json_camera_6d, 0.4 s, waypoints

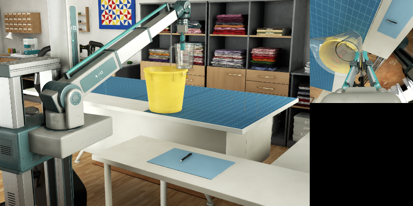R 160 -318 2194, 3 95 30, -24 30 -92, 5. Base. Camera 747, -1 -97 -22
{"arm": {"position": [0.160, -0.318, 2.194], "rotation": [0.970, 0.045, -0.239, -0.241, 0.302, -0.922], "gripper": 0.005}, "base": [0.000, 0.000, 0.000]}

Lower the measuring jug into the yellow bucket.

{"arm": {"position": [0.070, -0.357, 2.336], "rotation": [0.972, 0.047, -0.229, -0.232, 0.314, -0.921], "gripper": 0.000}, "base": [0.000, 0.000, 0.000]}
